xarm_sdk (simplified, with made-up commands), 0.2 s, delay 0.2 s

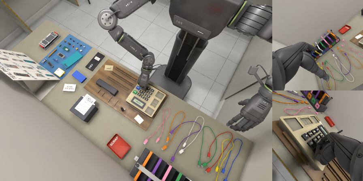R 396 -73 865, 1 1 -100, 96 28 1, 0, tips 14 34 88, 17 42 88, 6 37 56, -8 35 50, -18 34 45. L 421 333 1208, 0 0 -100, -100 0 0, 81, tips 13 10 103, 18 -89 104, 3 -90 105, -11 -90 102, -24 -88 86. Base. Camera 711 111 1738, -28 -23 -93, -58 81 -3
right.set_servo_cartesian([395.8, -73.2, 865.1, 179.3, -0.4, 106.4])
right.set_gripper_position(0)
right.move_thumb(13.5, 33.6, 87.5)
right.move_index(17.2, 42.0, 88.3)
right.move_middle(5.6, 37.0, 55.9)
right.move_ring(-8.2, 34.8, 50.1)
right.move_little(-18.0, 34.0, 45.4)
left.set_servo_cartesian([420.7, 332.6, 1208.1, -180.0, -0.1, -90.0])
left.set_gripper_position(850)
left.move_thumb(12.6, 10.4, 103.3)
left.move_index(17.7, -89.0, 104.2)
left.move_middle(3.4, -89.5, 105.2)
left.move_ring(-10.5, -90.1, 102.1)
left.move_little(-23.7, -87.9, 85.7)
base.move(0.0, 0.0, 0.0)

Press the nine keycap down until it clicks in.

right.set_servo_cartesian([418.5, -73.8, 871.7, 180.0, -0.1, 106.3])
right.move_thumb(15.6, 37.7, 88.7)
right.move_index(17.2, 38.0, 89.6)
right.move_middle(5.6, 36.9, 54.8)
right.move_ring(-8.3, 35.2, 49.1)
right.move_little(-18.2, 34.7, 43.7)
left.set_servo_cartesian([424.3, 332.4, 1207.2, -180.1, -0.1, -90.0])
base.move(-0.1, -0.1, 0.0)
